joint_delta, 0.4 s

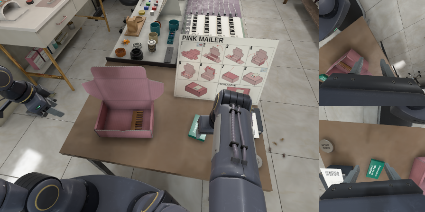R joints 31 -10 18 112 -15 68 -17, 330 -326 117, 11 2 -99, -13 99 1, 74. L joints -5 -15 0 113 -13 71 -31, 332 247 162, 23 -14 -96, 60 80 2, 50. Torso joints 411. Base. Camera 49 -205 677, 56 12 -82, 16 -99 -3

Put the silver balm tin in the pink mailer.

R548509382441512509322503 B500500500
